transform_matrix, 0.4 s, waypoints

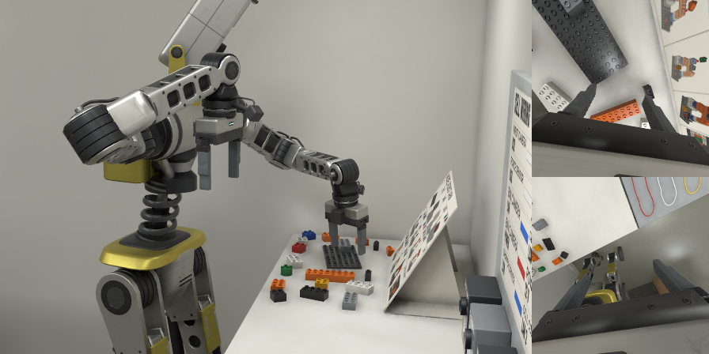R 270 -240 370, 0 0 -100, 0 -100 0, 110. L 351 347 76, 4 13 -99, 93 -36 -1, 82. Base. Camera 934 -1533 687, -39 89 -21, 91 40 1
right matrix: 1.000 0.000 0.000 0.270 0.000 -1.000 0.000 -0.240 0.000 0.000 -1.000 0.370; gripper: 0.110
left matrix: 0.362 0.931 0.039 0.351 0.922 -0.364 0.133 0.347 0.138 -0.012 -0.990 0.076; gripper: 0.082
base: 0.000 0.000 0.000

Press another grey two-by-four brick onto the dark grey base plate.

left matrix: 0.851 0.523 0.031 0.393 0.523 -0.852 0.033 0.227 0.044 -0.012 -0.999 0.081
